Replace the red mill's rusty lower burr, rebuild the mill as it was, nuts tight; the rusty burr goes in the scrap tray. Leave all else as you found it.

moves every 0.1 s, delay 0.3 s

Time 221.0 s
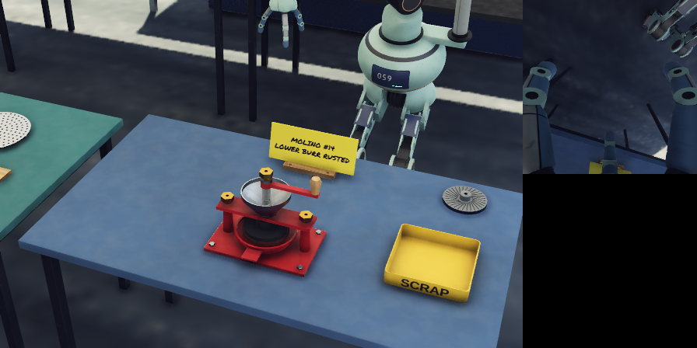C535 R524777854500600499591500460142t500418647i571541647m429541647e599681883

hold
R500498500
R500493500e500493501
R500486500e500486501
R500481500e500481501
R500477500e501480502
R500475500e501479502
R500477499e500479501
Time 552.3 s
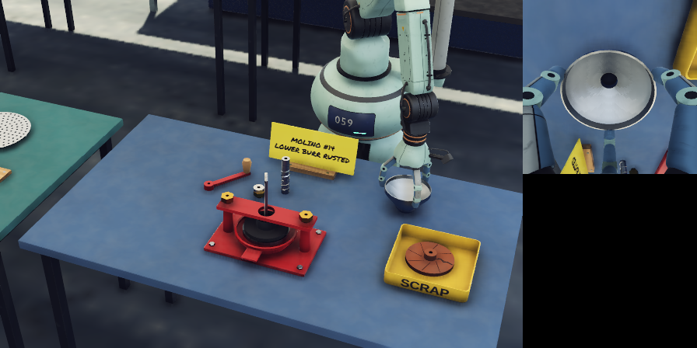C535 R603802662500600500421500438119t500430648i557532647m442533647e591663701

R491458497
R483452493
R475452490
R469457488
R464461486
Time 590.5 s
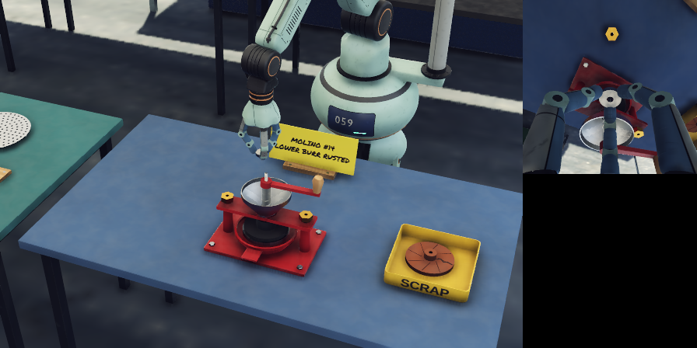C535 R506768656500600500593500463024t500480646i518509646m482511646e546658716

R504491454
R503502466
R502509481
R500507493
Rt500503498i495498498m505496497
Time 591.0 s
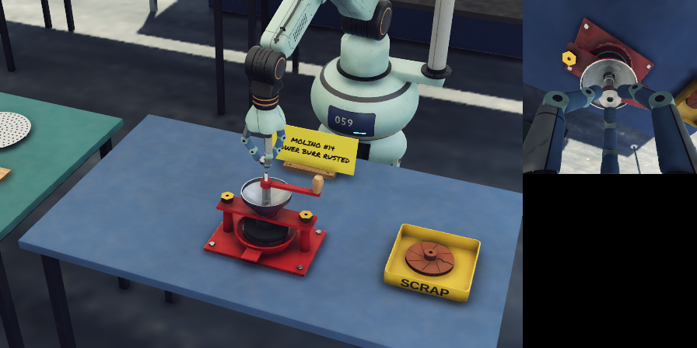C535 R508758631500600501593500463024t500480646i518509646m482511646e547668705

Rt500502499i497499499m504497498
hold
R500501500t500503499
R500502499498500501500
R500503498498500502500
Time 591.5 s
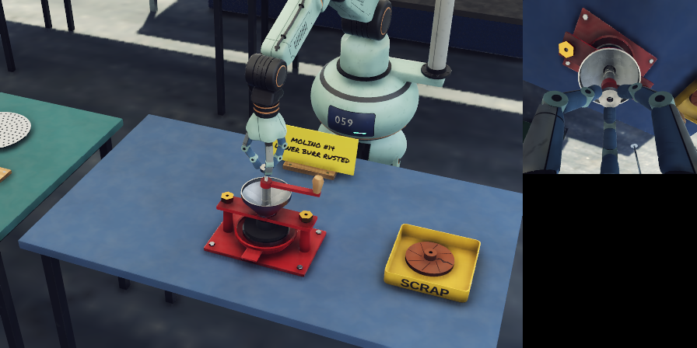C535 R509761628500600500593500463025t500479646i518510646m482510646e546672701

R500503497
R501504497499500500500
R501504496
R500504497
R500504499
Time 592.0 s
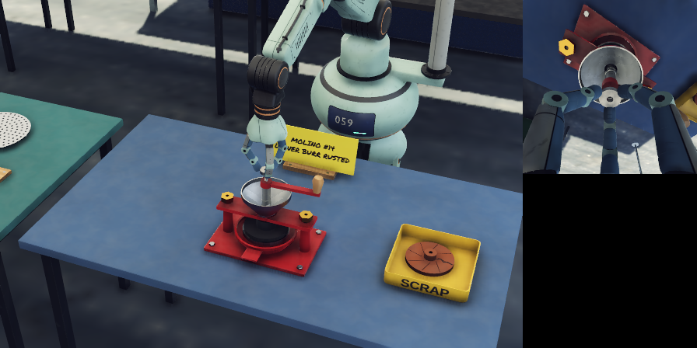C535 R508762627499600498593501463025t500479646i518510646m482510646e547672701

R500504500t500504498i495498498
Rt500505498i494498498m505497498
Rt500504498i495498498m504497498
hold
Rt500503499i496499499
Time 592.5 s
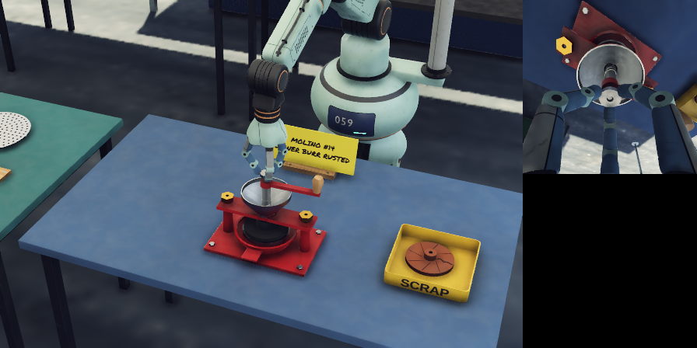C535 R509764627499600498593500463025t500479646i518509646m483510646e546673701

hold
R500503500m504498499
R500505500
R500506500
R500506500
R501505500
R501505500
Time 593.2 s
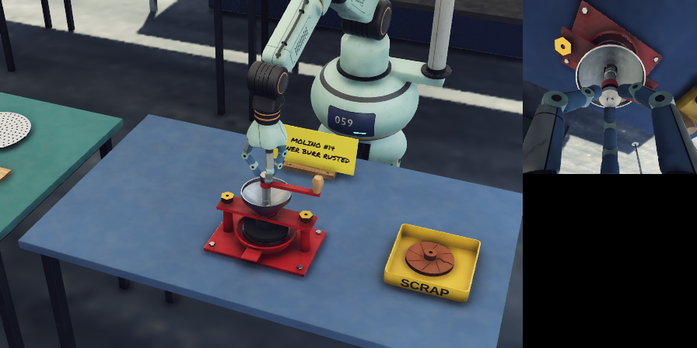C535 R509766627499600498593500463025t500479646i518510646m482510646e546673701

hold
hold
Ri495498498m505496497
Rt500505498m506496497
Rt500504499m505497498
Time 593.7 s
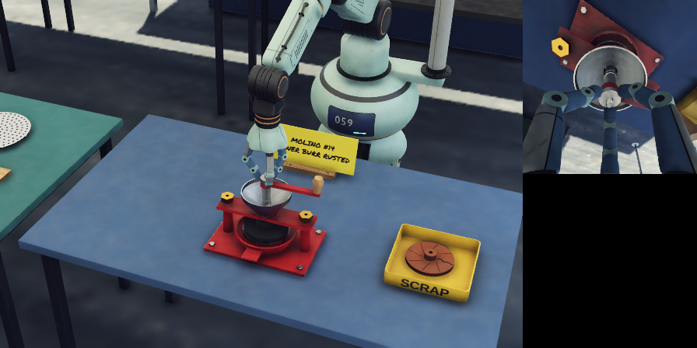C535 R509768627499600498593500463025t500479646i518509646m482510646e546674700

R500500499t500501500i499500500m501499500
Rt500499500i501501500m499501500
Rt500497500i503502500m497502500
R500499500t500495500i504503500m495503500
R500496500t500491500i507505500m493504500
R500492500t500494500
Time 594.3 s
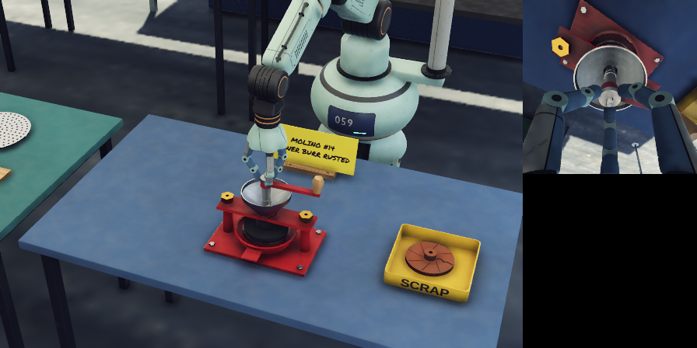C535 R509768627499600498593500463026t500479646i519509646m482510646e546674700

R500484500
R500477500
R499472503
R499472508
R498485523
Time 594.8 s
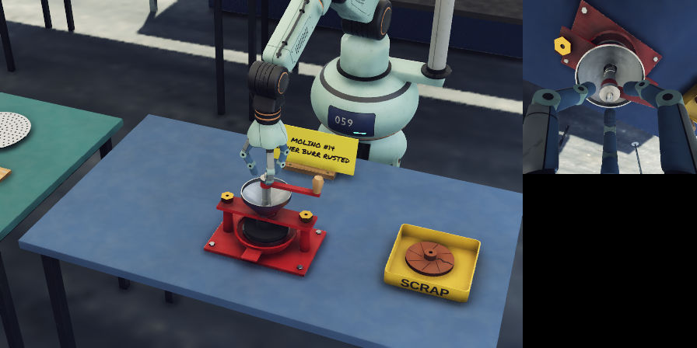C535 R509764627499600497593500463043t500470646i526514646m475514646e547673701

R496501538501500500500
R495514545
R496522547
R496527546
R496530544501500499500
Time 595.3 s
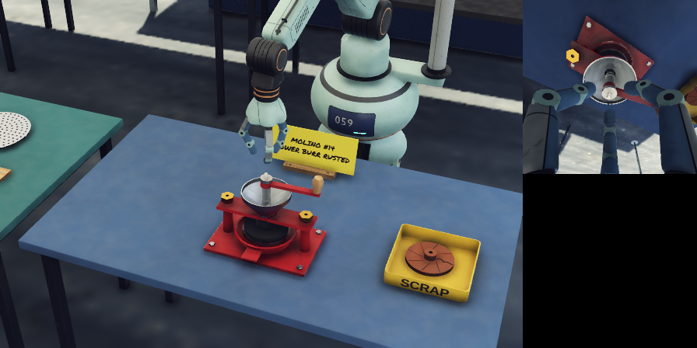C535 R508755636499600498593500463044t500471646i526515646m474515646e548663709

R497534541
R497536538
R497539536501500500500
R497542533
R497545526501500500500
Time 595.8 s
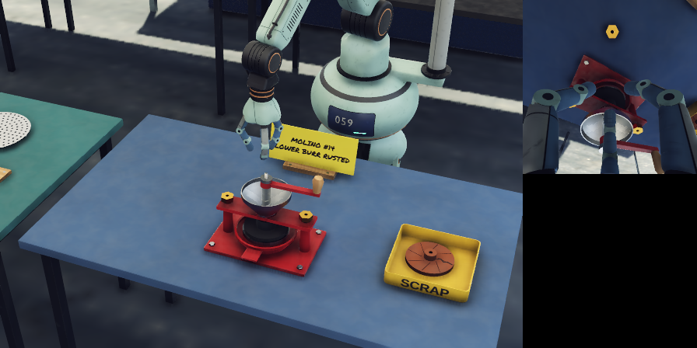C535 R505770660500600498593500463044t500471646i526515646m474515646e547656718

R498544519501500500500
R500535511
R500524505
R500512502
hold
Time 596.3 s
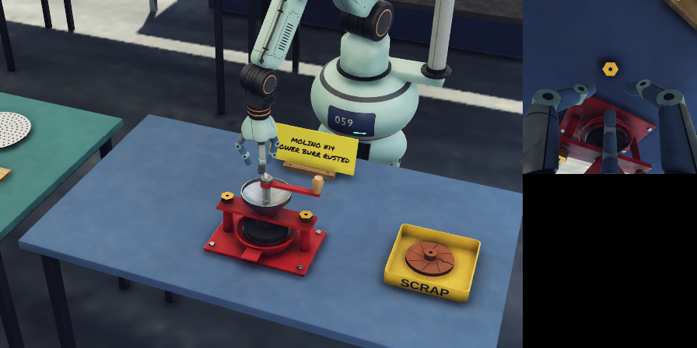C535 R504793676500600500593500463044t500471646i526515646m474515646e539662716

hold
R500505500
R500512501
R500520501
R500524501
